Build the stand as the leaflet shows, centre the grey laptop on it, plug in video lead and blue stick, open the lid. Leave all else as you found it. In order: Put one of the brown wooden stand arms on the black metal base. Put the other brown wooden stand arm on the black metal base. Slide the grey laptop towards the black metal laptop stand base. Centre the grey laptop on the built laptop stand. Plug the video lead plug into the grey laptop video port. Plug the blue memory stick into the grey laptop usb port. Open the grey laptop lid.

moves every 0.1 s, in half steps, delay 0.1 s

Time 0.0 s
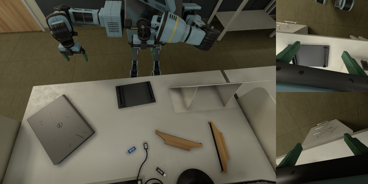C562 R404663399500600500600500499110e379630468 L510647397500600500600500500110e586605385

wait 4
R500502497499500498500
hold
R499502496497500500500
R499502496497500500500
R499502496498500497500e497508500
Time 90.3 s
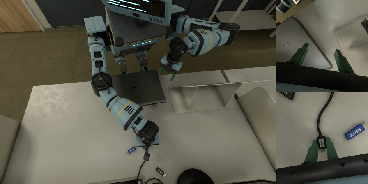C562 R517694271502598483401500486020e460634334 L546665368490598485584500446068e624613406

hold
R496464505 L458506476502504503460
R492430513 L418510450506508505460
R479416529 L398512440507508507460
R472422550 L398514440507508507460
R464418560e421448500 L394516438506510508460e403514436
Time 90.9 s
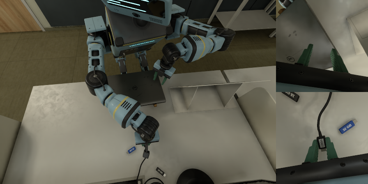C562 R515683274502598482401500486020e454628333 L532667360486598489582505443040e613615394

R456418563503504500500e425448504 L393518436506510508500e398512443
R451428555506524498500e433456509 L415520450505506507500
R446440548507546495500 L445522468503504505500
R435456551509556496500 L475528486
R420466557509560496500 L492532496500502503500
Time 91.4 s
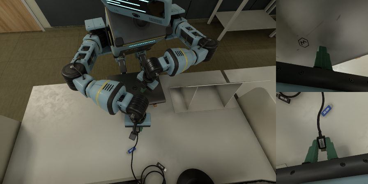C562 R505665288502599483400501498020e435617334 L510671347481598495578512438000e591620381

R403482567509562496500 L499530498
R391494575510562493500e386498537 L500534500
R389500572510564493500 L500536500
R395504567511562495500
R395508570512562496500
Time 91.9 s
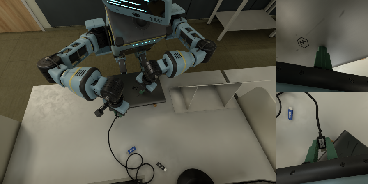C562 R481658305500599489414505551020e407615342 L508674346479598495576513437000e591622380

R393516571511562495500
R406528562511562495500
R425542551511560495500
R447560540509554496500e447526553
R466572532508546497500
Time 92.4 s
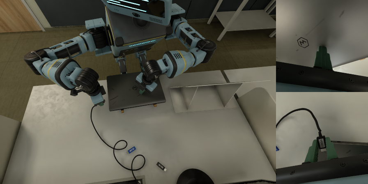C562 R453663324502600498460503592020e383623358 L508674346479598495576513437000e591622380

R494570519504526499500
R516562508
R517538503
R507514500
hold
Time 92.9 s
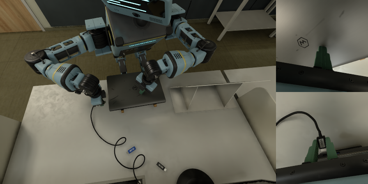C562 R451679329503600500480500598020e379627362 L508674346479598495576513437000e591622380

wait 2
R499502496
R498504494
hold
R499502496
hold
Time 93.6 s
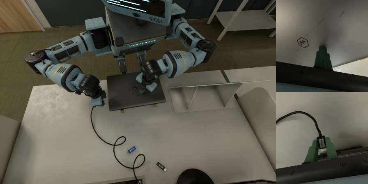C562 R451679329503600500480500598020e379628362 L508674346479598495576513437000e591622380

hold
hold
hold
hold
hold
hold
hold
hold
hold
hold
hold
hold
hold
hold
hold
hold
hold
hold
hold
hold
hold
hold
hold
hold
hold
hold
hold
hold
hold
hold
L500536500
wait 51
R511500505502516499500
R521498509502528499500
R522500507502522499500
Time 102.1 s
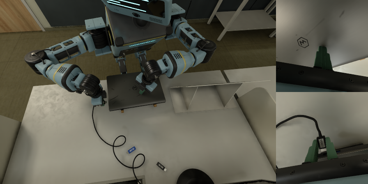C562 R452679330504600500487500599020e380628362 L508674346479598495576513437000e591622380

R514502502
R506510501
R503514500
R502510503
R502508506
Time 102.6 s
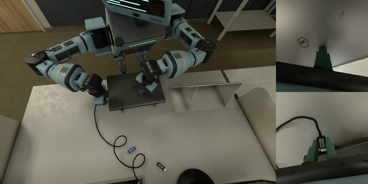C562 R455680331504600500494500600020e381628360 L508674346479598495576513437000e591622380

R501508509
R501506509502496503500
R502504506502490513500
R504500502502482523500e532482465
R507498500501478529500
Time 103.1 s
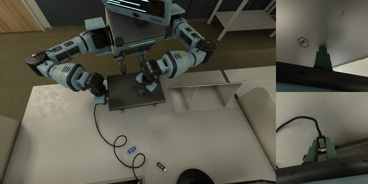C562 R455679331501600499493501600020e382627359 L508674346479598495576513437000e591622380

R508498497500480527500
R508500497502488516500
R508502497
R506502498502498499500
hold
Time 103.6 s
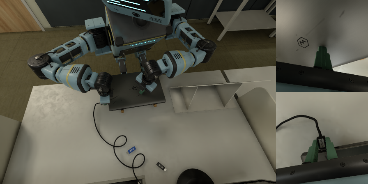C562 R455678331483598497481500598020e390624352 L508674346479598495576513437000e590622380

hold
R509502499
R512502499
R513502498
R513502498
R513502498
R514502500
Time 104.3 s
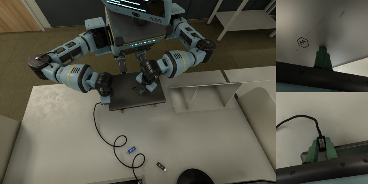C562 R456678331482598497480499598020e391623351 L508674346479598495577513437000e591622380

hold
hold
hold
hold
hold
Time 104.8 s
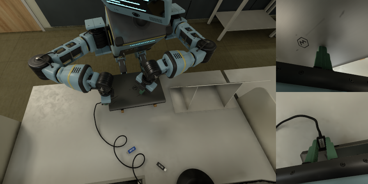C562 R456678331482598497481500598020e391623351 L508674346479598495577513437000e591622380

R499502496502500499500
R498502497500498497511
hold
hold
hold
R500496497
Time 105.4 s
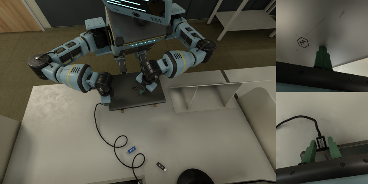C562 R456678331483599497480500598031e390624352 L508674346479598495577513437000e591622380

R505466497
R513436494500504500500
R524432478494528499500
R528444463490552497500
R529460458490564497500e532472482
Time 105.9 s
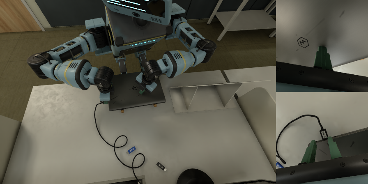C562 R460666328484599496493503600031e393620350 L508674346479598495577513437000e591622380

R529472455488568496500e536474482
R533480447488568496500e541482478
R540486439489568495500e549484475
R548492429489568495500e561484472
R553496423488568496500e564490472
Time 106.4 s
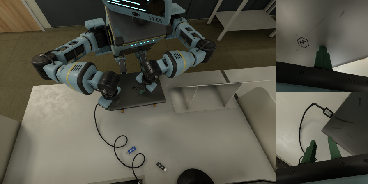C562 R469659315485599496554511584031e404614345 L508674346479598495577513437000e590621380

R550500425488568496500e565494474
R545502429488568496500e561494479
R545502432488568494500e560496482
R545504432487566495500e564496484
R548506429488568496500e573500485
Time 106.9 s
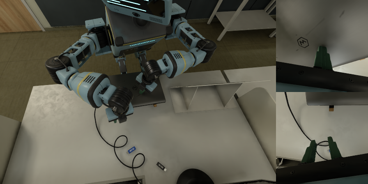C562 R481658298486599495591515539031e421612338 L508674346479598495577513437000e591622380

R548508426488568496500e581502486
R546514430487568495500e581504489
R541520437487568495500
R537528445488568494500
R531538451488566494500
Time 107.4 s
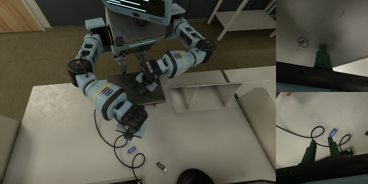C562 R495661280486599493595511470031e443613335 L508674346479598495577513437000e591622380

R528550456488568494500
R524562461488566494500
R519570464489560495500
R512570469490552497500
R505570479493530497500
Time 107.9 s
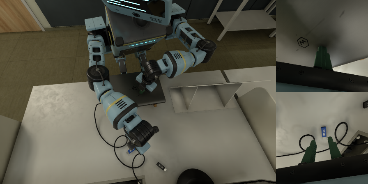C562 R501675270487599492562502421031e459622335 L508674346479598495577513437000e591622380

R496564488497510500500
R494542492
hold
hold
hold
R500504497
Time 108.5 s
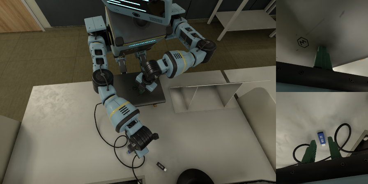C562 R501685268486599491554500416031e462629335 L508674346479598495577513437000e591622380

R498508497
R495512496
R494514495
R494514495
R494512495e497498500
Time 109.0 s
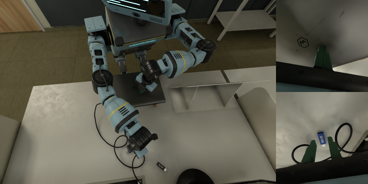C562 R500687268486599491554500416031e462630334 L508674346479598495577513437000e591622380

R495512496
R497512495
R497514495
R497514495500502500500
R494512495
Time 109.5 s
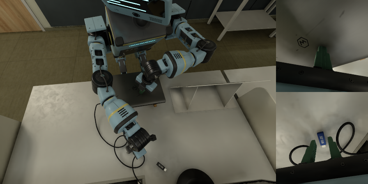C562 R499690267486599491554500416031e461630334 L508674346479598495576513437000e591622380

R494512495
R494512495501500502500
R497514495
R498514497
R498516497
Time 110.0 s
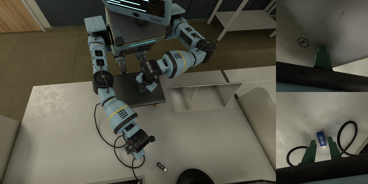C562 R497692266486599491554500416031e461632334 L508674346479598495576513437000e591622380

R498516497
R499514496
R499514496
R500504497 L500502497500500500500
hold
